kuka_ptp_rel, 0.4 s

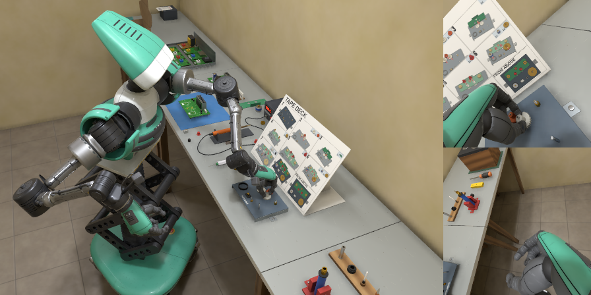R joints 139 128 -100 128 94 -84 80, 362 -421 201, 31 73 -61, 54 -66 -52, 15, tips 15 26 124, 15 68 125, 7 44 74, -10 41 66, -22 39 59. L joints 106 -2 -110 71 63 -91 116, 594 -33 45, 7 6 -100, -75 -65 -9, 2, tips 16 -35 124, 16 -59 125, 7 -45 63, -10 -43 56, -22 -42 51. Torso joints 192. Base. Camera 782 -1163 1096, -25 76 -60, 95 32 2

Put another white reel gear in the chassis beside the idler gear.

R: PTP_REL {A1 0.00, A2 -0.08, A3 -0.02, A4 -0.02, A5 -0.01, A6 0.01, A7 0.05}
R: GRIP(15.5)
L: PTP_REL {A1 -0.47, A2 0.08, A3 0.00, A4 -0.12, A5 -0.43, A6 0.15, A7 0.03}
L: GRIP(3.4)
L: SET_thumb({thumb_x -1.0, thumb_y 11.4, thumb_z 3.1})
L: SET_index({index_x -1.4, index_y -12.0, index_z 3.6})
